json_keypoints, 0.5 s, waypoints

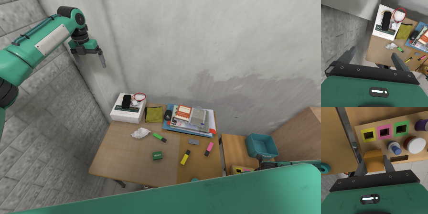R 196 -474 72, 0 0 -100, -30 -95 0, 49. L 773 246 474, 1 1 -100, -20 -98 -1, 110. Base. Head -8 50. Camera 131 -13 858, 63 -9 -77, -15 -99 0
{"right": {"points": [195.8, -474.0, 192.2, 206.6, -440.6, 72.3, 185.9, -506.6, 72.0]}, "left": {"points": [772.0, 244.6, 593.7, 759.5, 182.3, 472.9, 785.8, 309.6, 474.4]}, "base": [0.0, 0.0, 0.000], "head": [-0.146, 0.880]}

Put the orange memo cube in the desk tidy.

{"right": {"points": [195.6, -474.1, 176.2, 205.5, -445.0, 56.4, 187.0, -502.1, 56.0]}, "left": {"points": [772.0, 245.1, 593.7, 759.4, 183.2, 472.7, 785.7, 310.5, 474.7]}, "base": [0.4, 0.0, 0.000]}
